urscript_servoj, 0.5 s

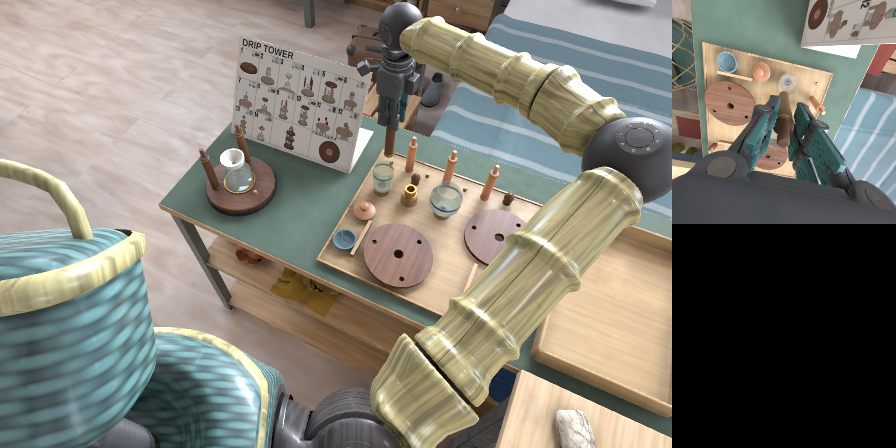R joints 119 48 60 94 109 82 -20, 794 -306 310, -1 0 -100, 87 -50 0, 21. Torso joints 688. Camera 1 -215 1065, 54 3 -84, 3 -100 -2
servoj([2.0726, 0.8296, 1.0549, 1.6379, 1.8953, 1.4323, -0.3499])
rq_move(207)
set_torso([0.688])

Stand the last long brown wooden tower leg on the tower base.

servoj([2.0352, 0.6732, 1.0843, 1.6764, 1.9194, 1.3650, -0.1702])
rq_move(255)
